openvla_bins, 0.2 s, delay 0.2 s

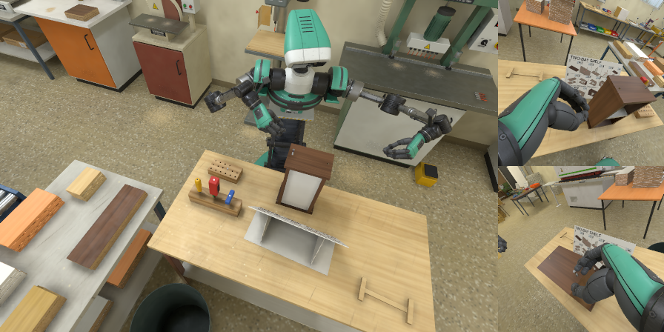R 137 -165 1070, 75 33 57, 3 85 -53, 23, tips 15 28 124, 24 66 125, 6 67 125, -10 41 66, -21 39 59. L 588 -68 1075, -76 11 64, 29 -82 50, 0, tips 16 -42 123, 23 -53 125, 6 -51 125, -10 -41 60, -22 -41 55. Base. Camera 1209, 3 -60 -80

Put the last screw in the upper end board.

93 119 134 128 117 153 54 128 124 130 128 129 129 128 129 129 128 127 128 128 128 129 128 128 128 128 128 128 0 128 128 128 128 128 128 128 128 128 128 128 128 128 128 128 128 128 128
